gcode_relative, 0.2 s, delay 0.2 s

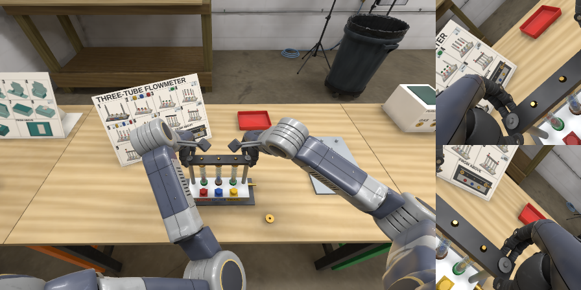R 500 -102 194, -1 4 -100, 98 18 0, 30, tips 15 22 125, 24 68 126, 7 65 125, -10 42 56, -22 42 51. L 500 93 195, -1 -4 -100, -99 17 0, 30, tips 15 -21 124, 24 -67 125, 7 -64 125, -10 -42 56, -22 -42 51. Base. Head 0 49. Camera 113 -2 698, 66 0 -75, 0 -100 0

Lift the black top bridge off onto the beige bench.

T1 G91 G1 X-4.4 Y-0.3 Z14.3 A0.0 B0.0 C0.0 S14.6
T2 G91 G1 X-3.7 Y-0.3 Z13.5 A0.0 B0.0 C0.0 S15.3
